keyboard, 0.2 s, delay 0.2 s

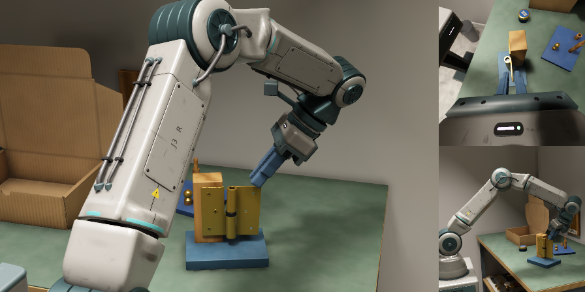R 64 478 1019, -61 79 -3, -4 0 100, 13. Base. Camera 1494, 0 38 93, 100 1 0

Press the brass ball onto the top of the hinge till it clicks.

> a6 f6 w34 e5
